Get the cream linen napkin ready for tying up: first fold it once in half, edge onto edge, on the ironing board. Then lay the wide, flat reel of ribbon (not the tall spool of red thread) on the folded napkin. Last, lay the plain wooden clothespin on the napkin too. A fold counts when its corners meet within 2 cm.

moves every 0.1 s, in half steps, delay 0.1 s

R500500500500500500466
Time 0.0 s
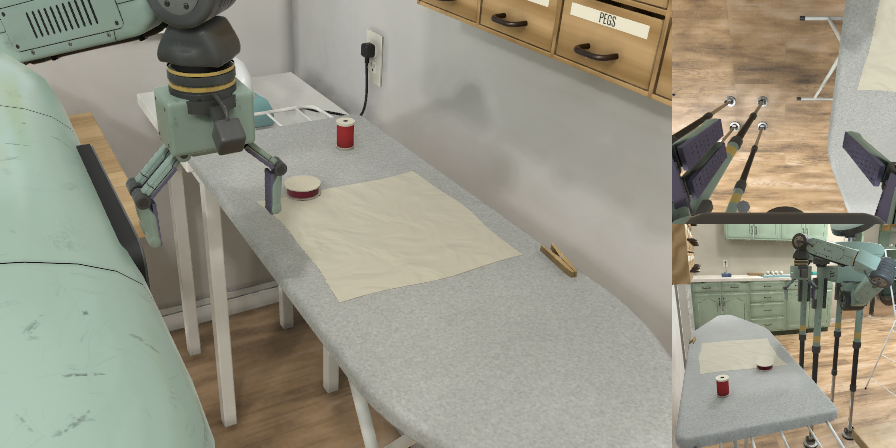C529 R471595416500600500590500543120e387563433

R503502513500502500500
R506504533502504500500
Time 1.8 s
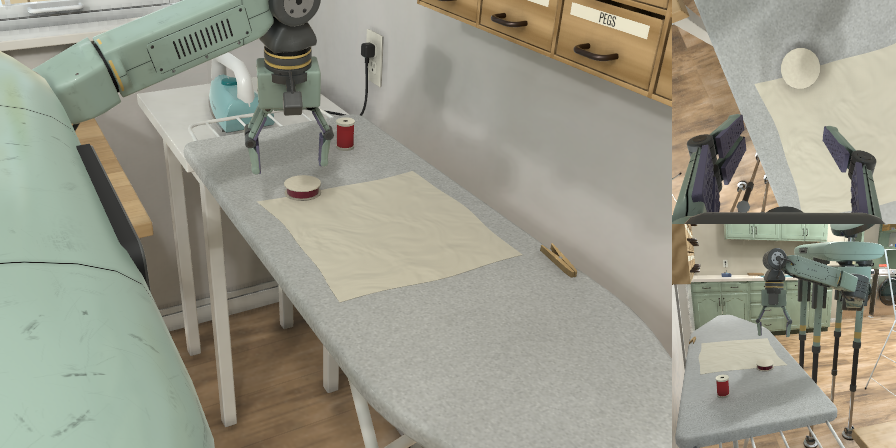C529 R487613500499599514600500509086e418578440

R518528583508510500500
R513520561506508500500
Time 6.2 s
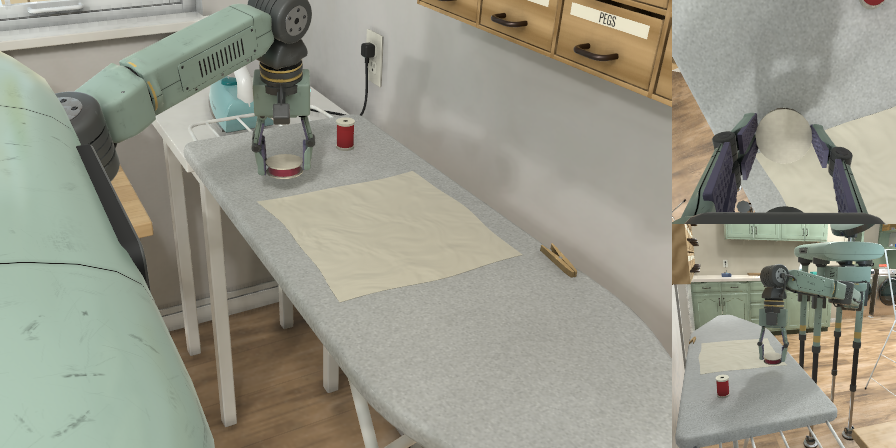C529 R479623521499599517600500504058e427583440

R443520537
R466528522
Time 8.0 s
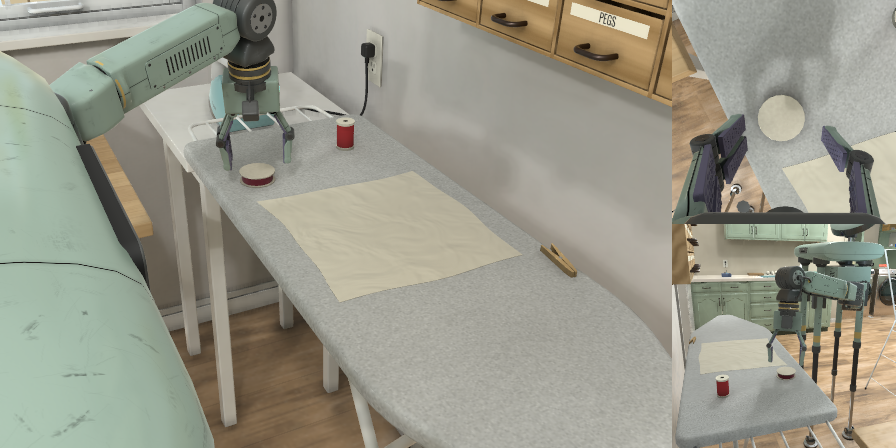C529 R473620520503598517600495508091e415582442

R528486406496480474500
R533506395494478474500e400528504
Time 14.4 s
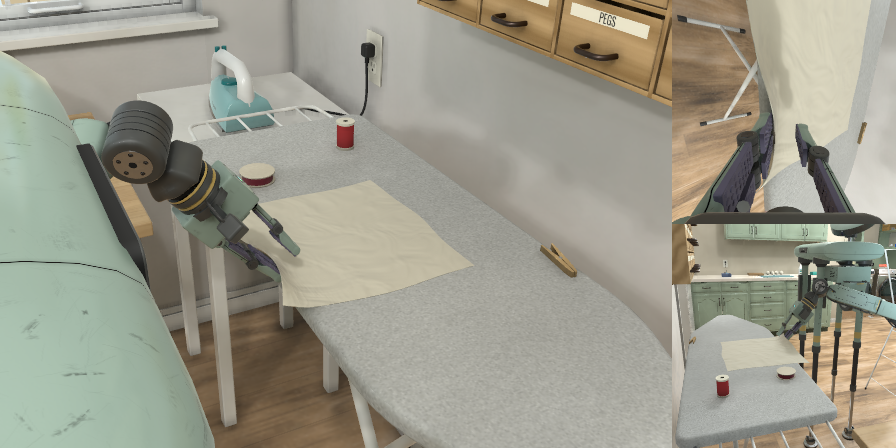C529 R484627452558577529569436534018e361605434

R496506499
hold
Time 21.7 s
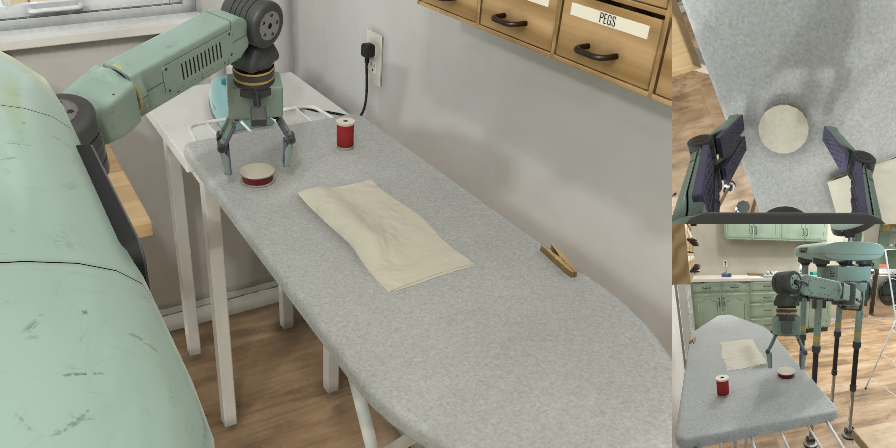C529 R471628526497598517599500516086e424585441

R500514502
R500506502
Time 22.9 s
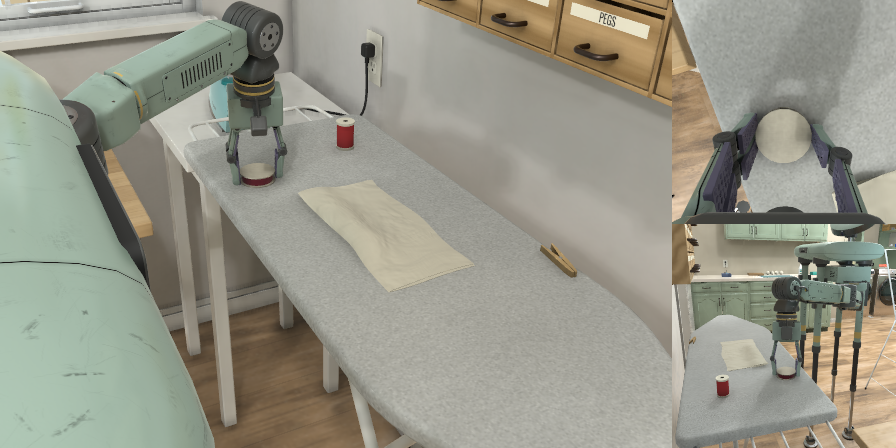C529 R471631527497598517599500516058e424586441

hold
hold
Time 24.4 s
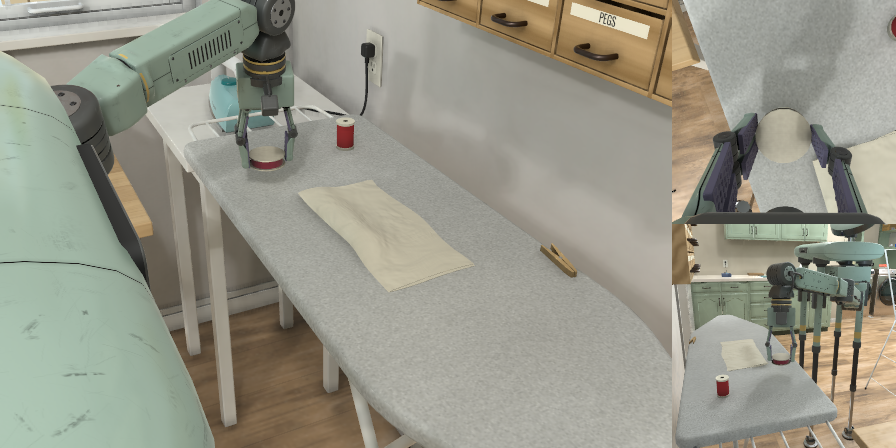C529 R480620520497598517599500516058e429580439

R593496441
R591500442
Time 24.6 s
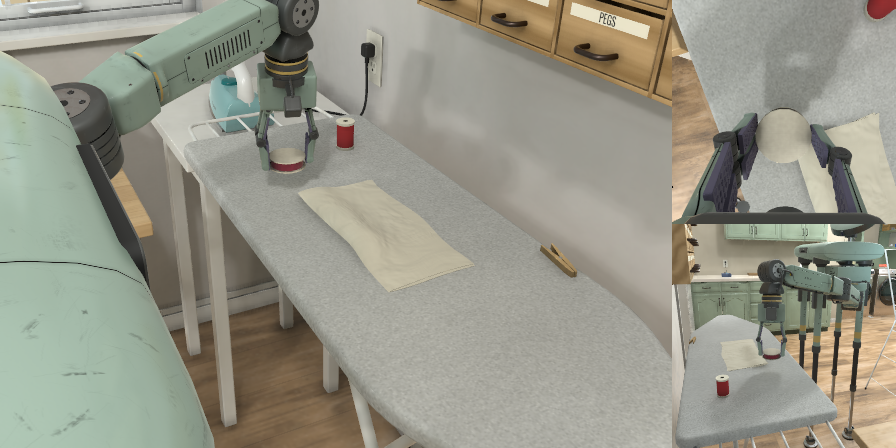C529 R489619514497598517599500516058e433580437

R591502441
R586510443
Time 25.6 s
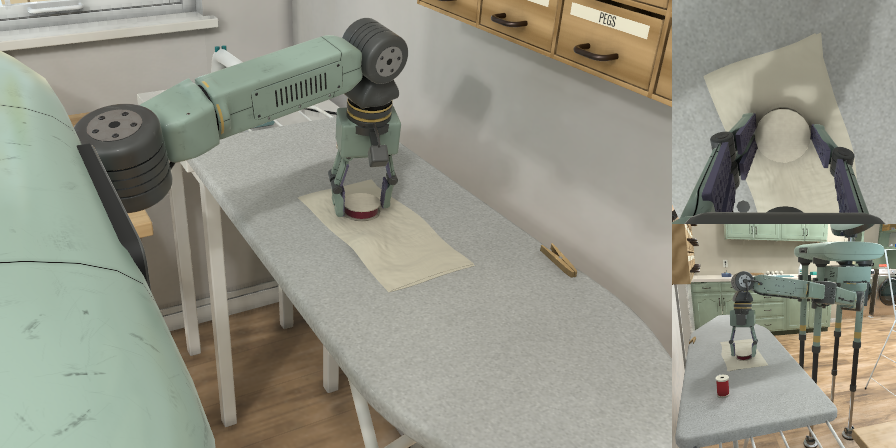C529 R513630498497598517599500516068e444585434

R500500500500500500509
hold
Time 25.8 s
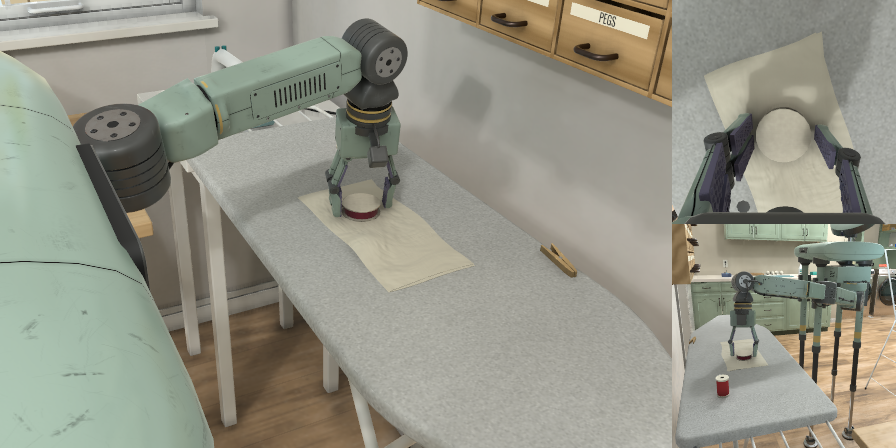C529 R513630498497598517599500516070e444585434

hold
hold
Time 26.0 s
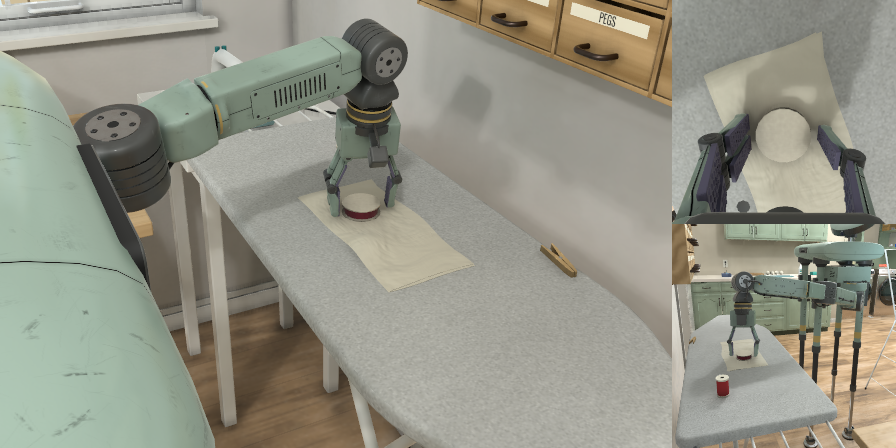C529 R513630498497598517599500516078e444585434

hold
hold
R505480495499496498500
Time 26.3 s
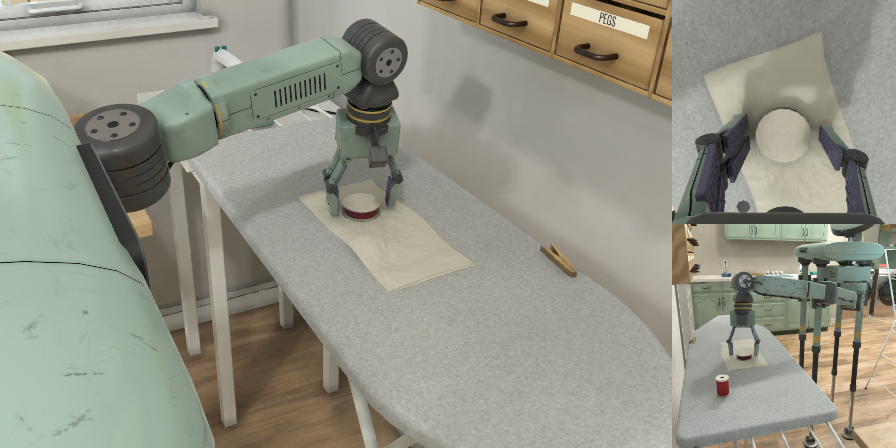C529 R513630498497598517599500516078e444585434

R512460486498488493494
R525446475498480491500
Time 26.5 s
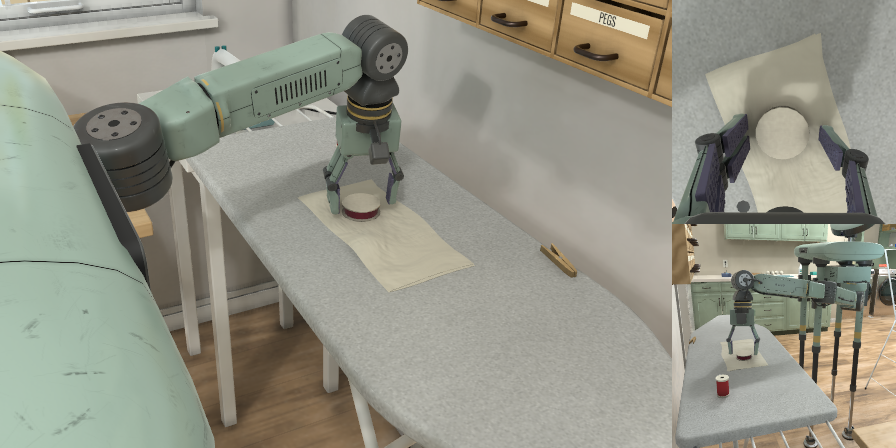C529 R514626497498599516598498520078e444583433

R534444471497472489500
R536458472497466487500
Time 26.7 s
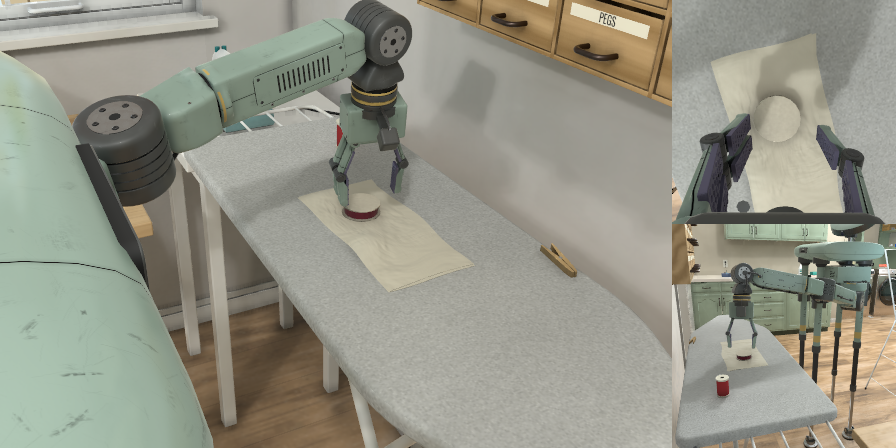C529 R518620494501599515595495529072e448580431

R528476478497464487500
R525488482495466486500
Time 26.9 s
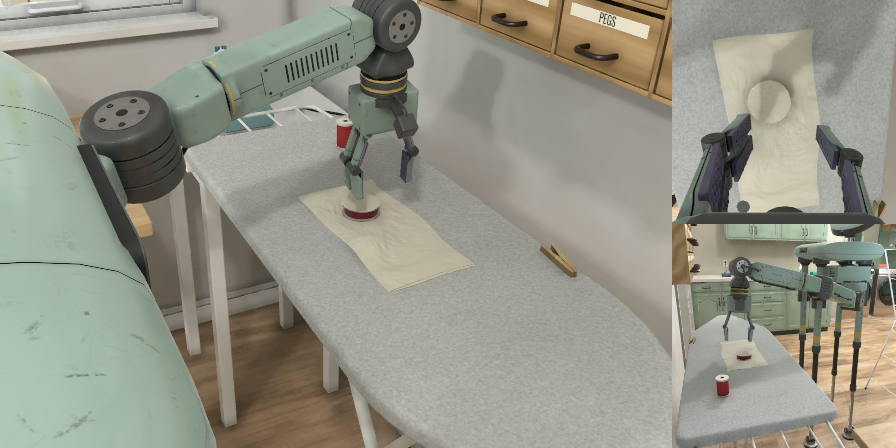C529 R521617491503599515590491542072e449579430

R530492481495466486500
R532494479497464487500
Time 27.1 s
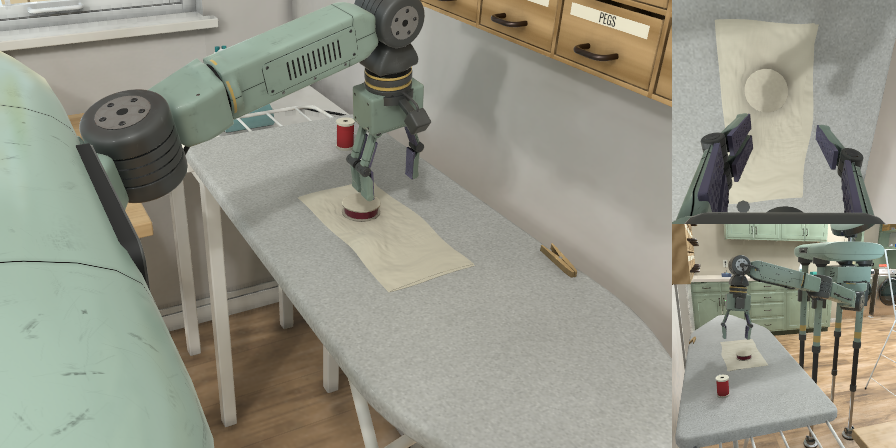C529 R524617489506599513584487553072e449579430

R532496479497464487500
R532498481495466486500
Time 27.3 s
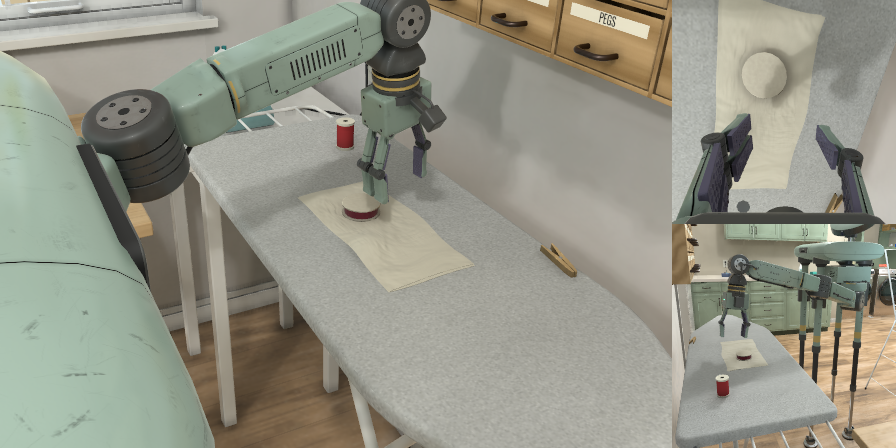C529 R527616487509599514576484563072e450579429

R534498480496464484500
R534498478498464485500
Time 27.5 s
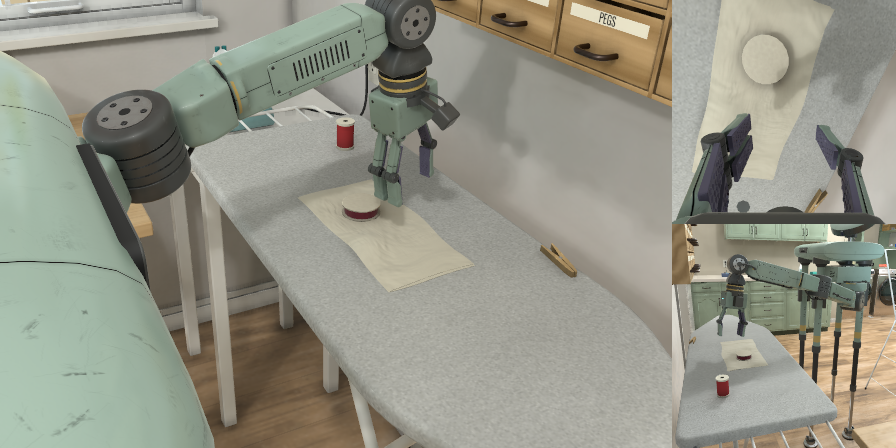C529 R531616485513598513566482573072e450579429

R534498478498464485500
R534498480495466486500
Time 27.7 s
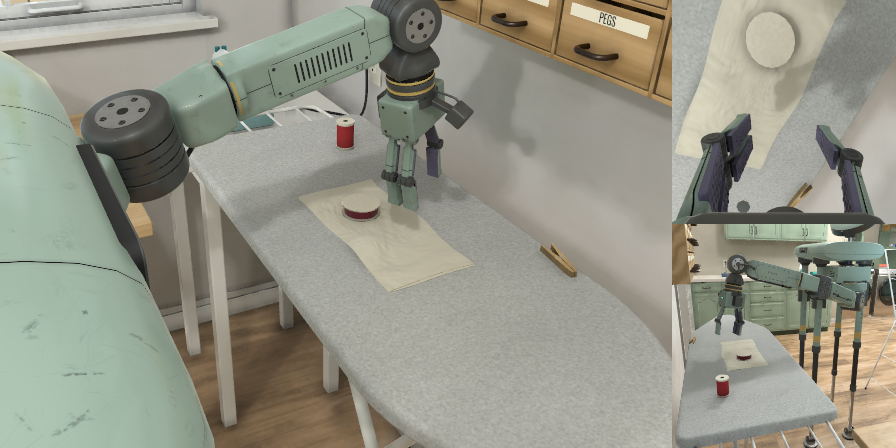C529 R535616483516598515555479581072e449579430

R534498480495466486500
R534498478495464486500
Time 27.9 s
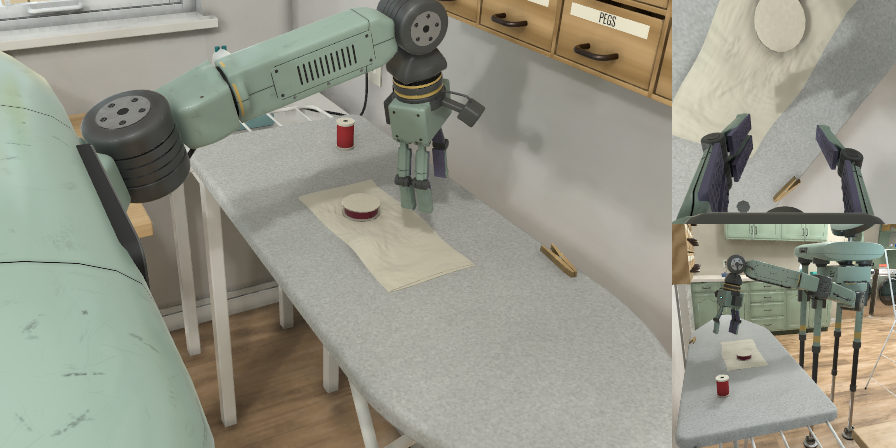C529 R538615480519597515543478588072e450579429

R534498480497466487500
R534500480498466485500
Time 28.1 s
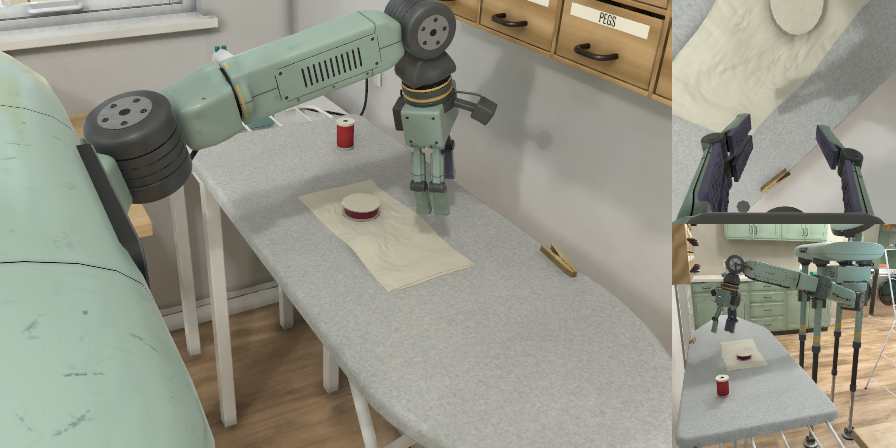C529 R542615478521596516530478593072e450579429

R534500480496466484500
R532500479495464486500
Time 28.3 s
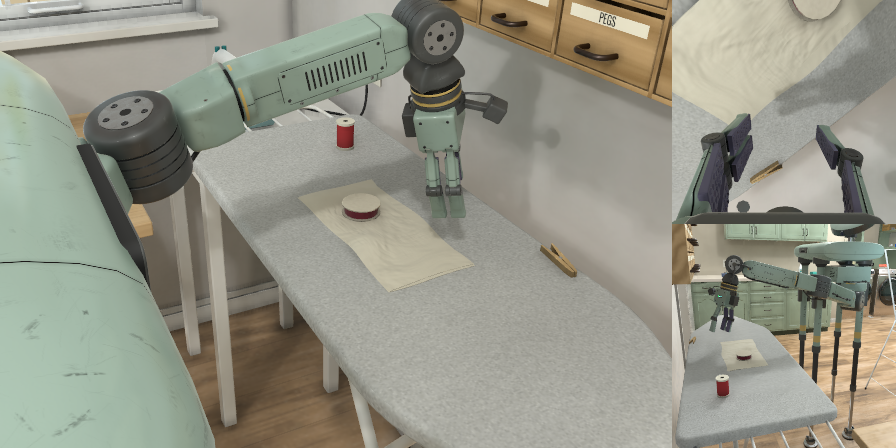C529 R545615476525595518517477596072e450579429

R534500480495464486500
R534502478497464487500
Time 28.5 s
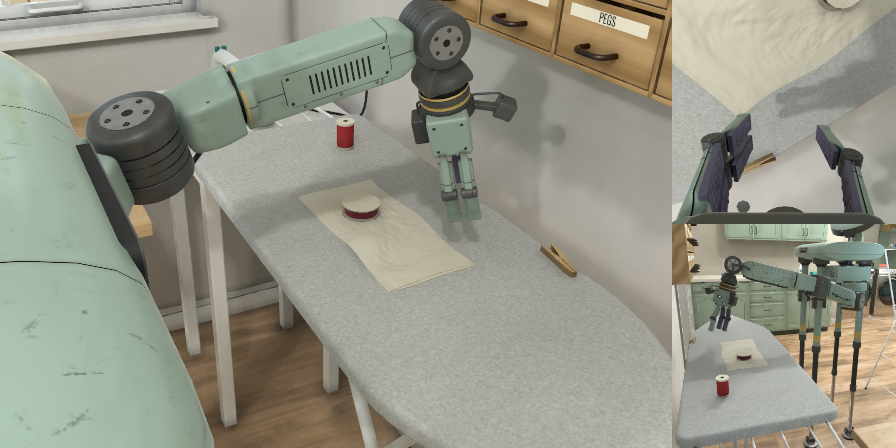C529 R549615474526594520503479598072e451579428

R532502481498466485500
R534500480498466485500
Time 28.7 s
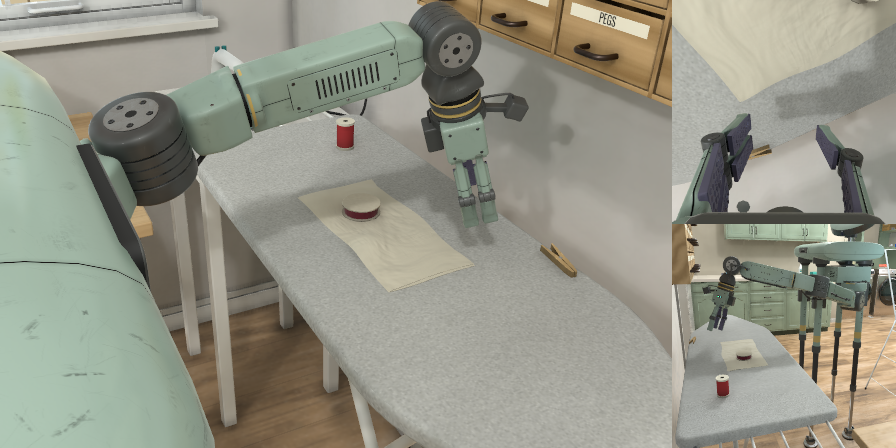C529 R552616472529593523489480597072e452579428

R534500480495464486500
R534502478495464486500e519508490
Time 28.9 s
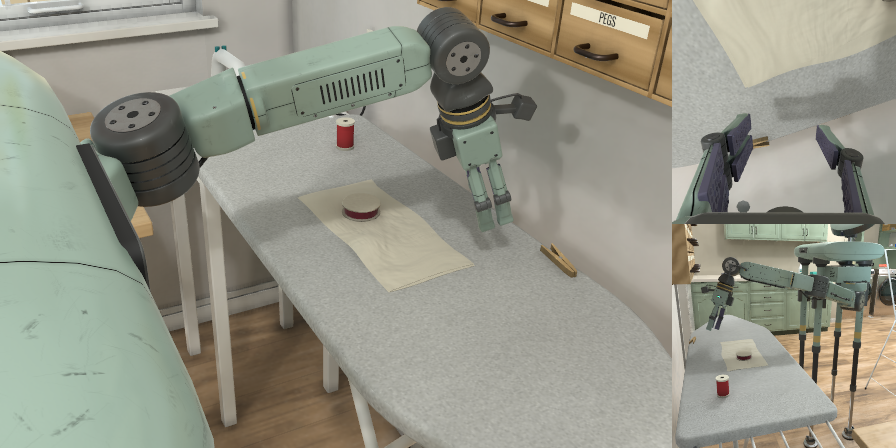C529 R556615469530592525476482595072e454579427

R534502480497466487500
R534504482498464485500
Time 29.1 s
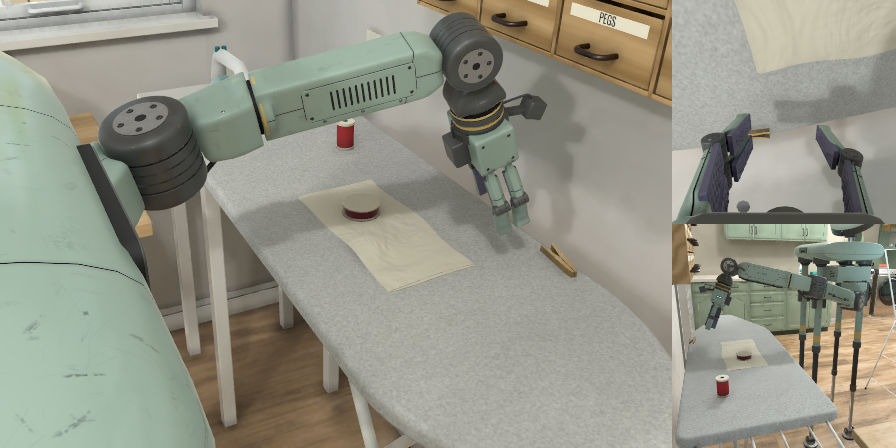C529 R559616467531591528463485592072e456580426

R534500480498464485500
R532502479496464484500
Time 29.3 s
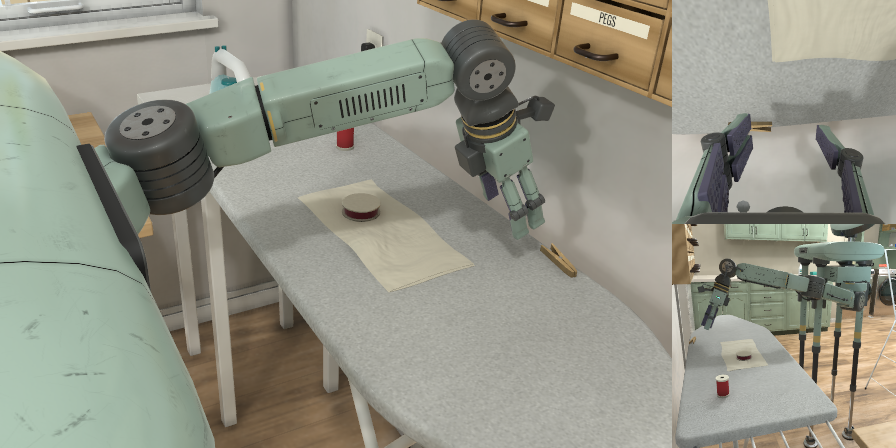C529 R563616465532590531450488586072e458580424

R532502479495466486500
R532502479495464486500
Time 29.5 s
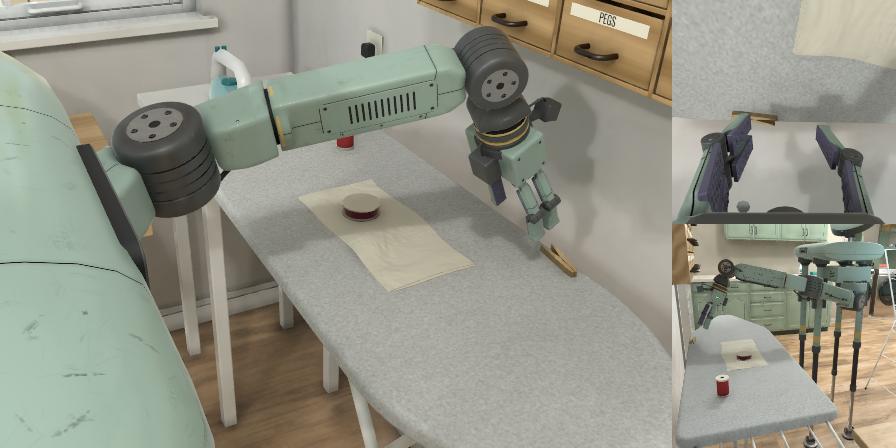C529 R566616463533588533440492579072e460580423

R534502478497464487500
R532502479497466487500
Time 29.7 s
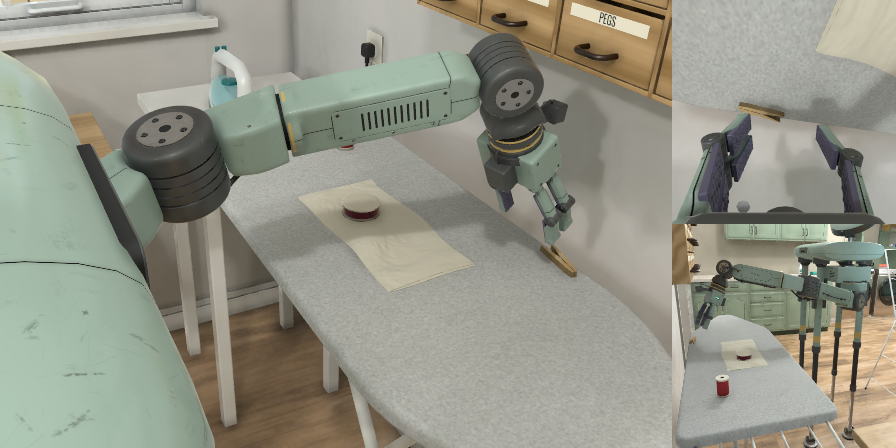C529 R570616461532587536429497571072e463580420

R529502483497470487500
R524500487499476489500
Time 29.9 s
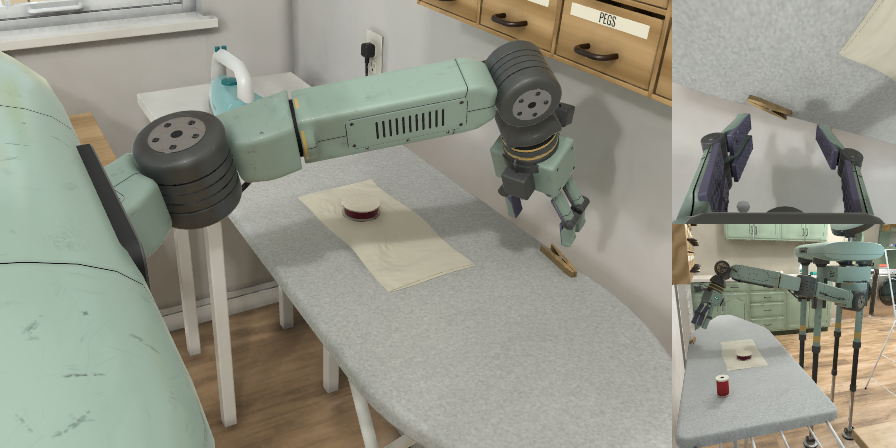C529 R573617459532586539422501562072e466581417

R517500490500482494500
hold
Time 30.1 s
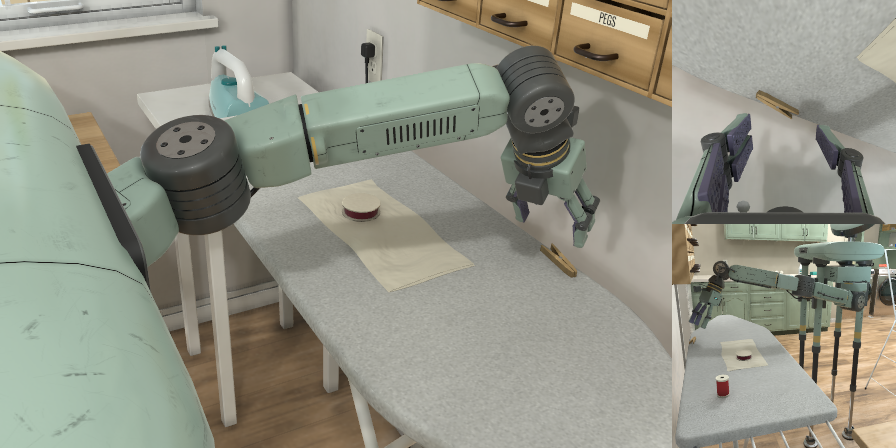C529 R575617458531586541418503557072e469581415

hold
R500500502
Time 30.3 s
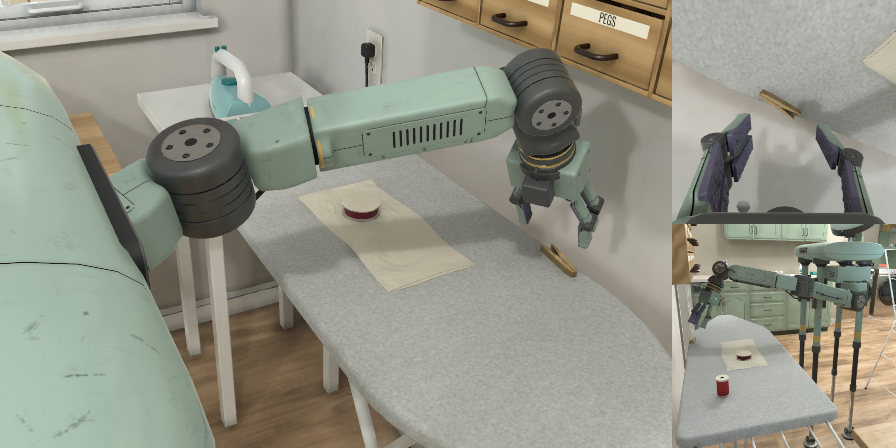C529 R575617458531586541417503556072e469581415

hold
R502502500
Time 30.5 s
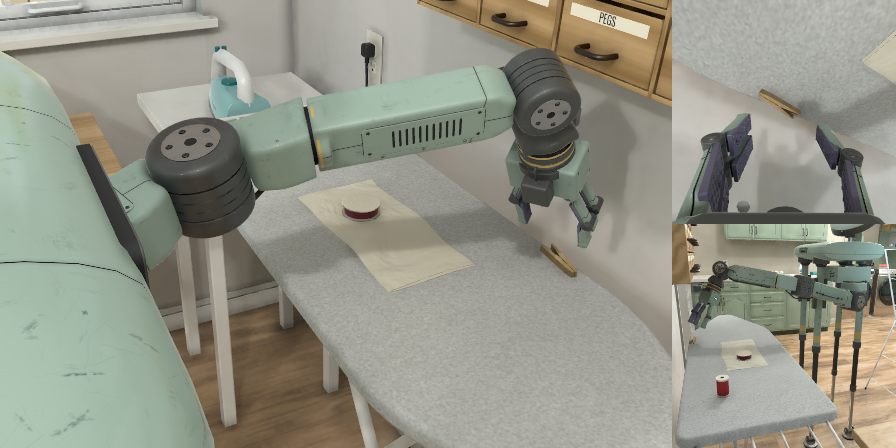C529 R575617458531586541417503556072e469581414

R503516503500498500500
R506530508500494500500
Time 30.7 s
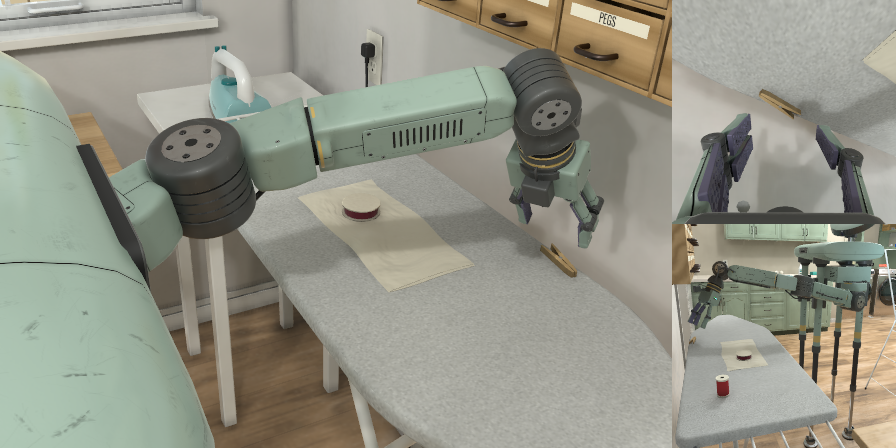C529 R575618458531586541417503555072e469581414

R512544511500492500500
R513546514500492500500
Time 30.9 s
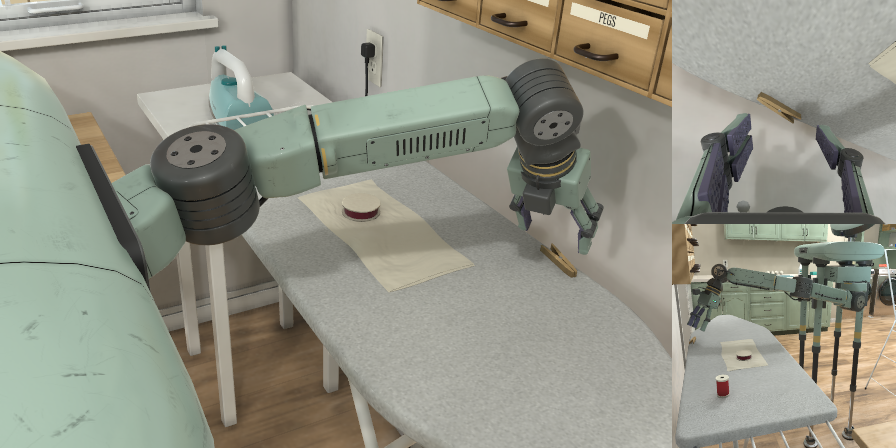C529 R576622459530586542415503553072e471584413

R511542513
R509532513
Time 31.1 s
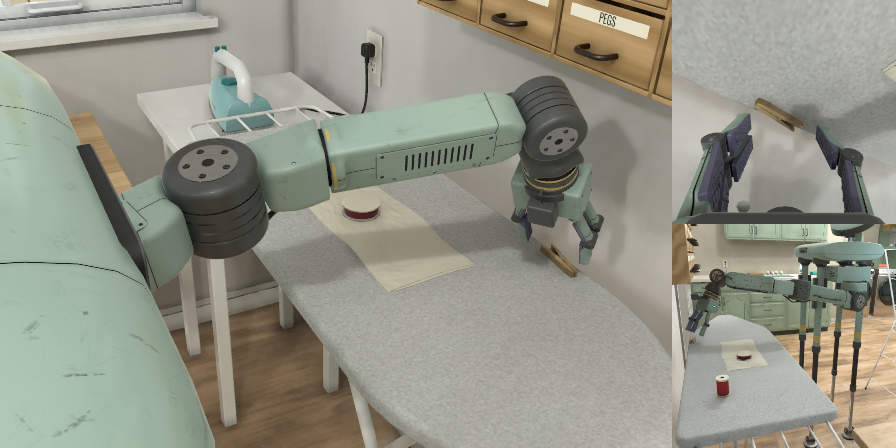C529 R578627461529586543414503551072e473586411

R507526512
R508522510
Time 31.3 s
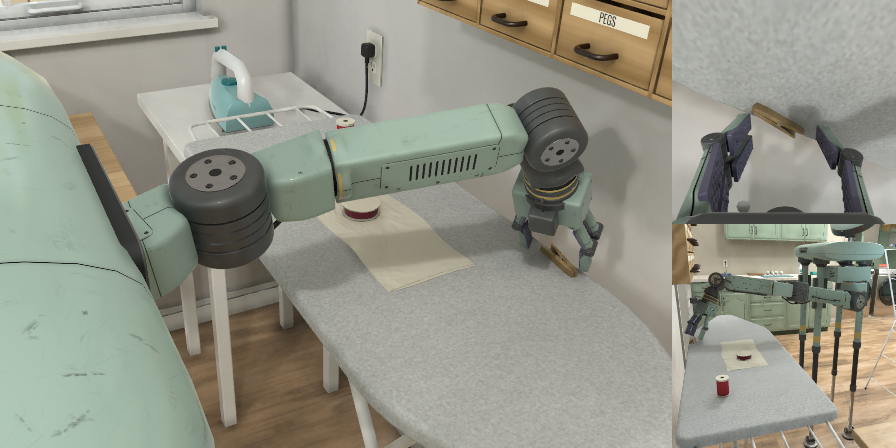C529 R578629462529586543414503551072e475588410

R505514505
hold
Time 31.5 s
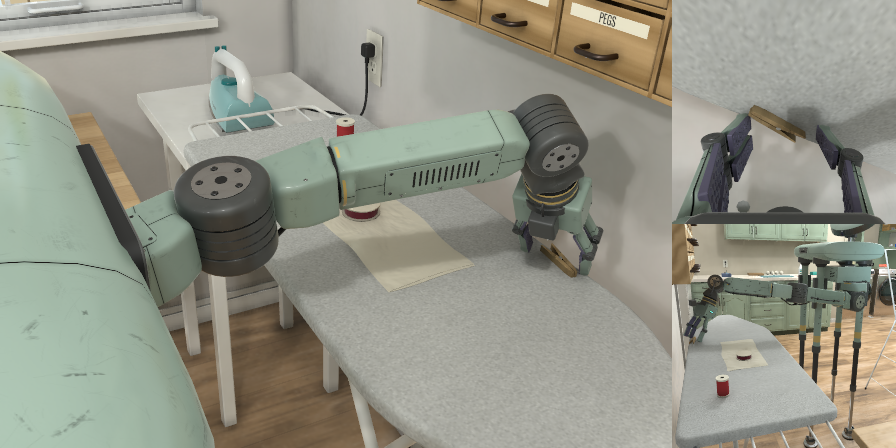C529 R579631462529586543414503552072e476589409

hold
R501502502500500500487
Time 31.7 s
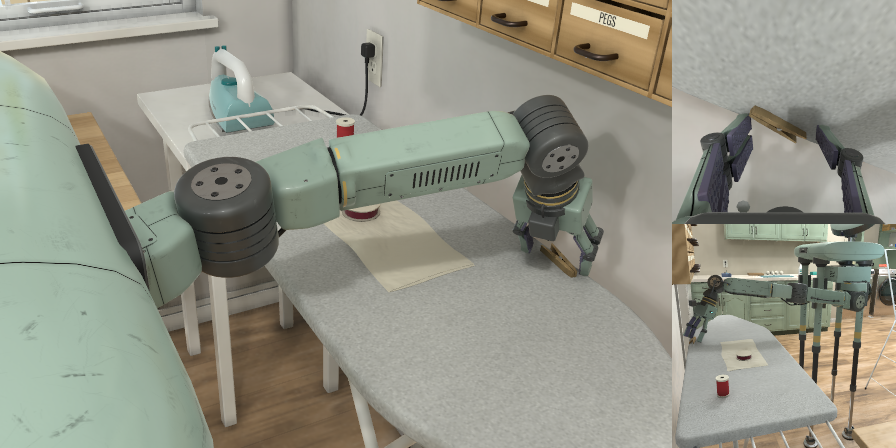C529 R579631462529586543414504552072e476589410

hold
hold
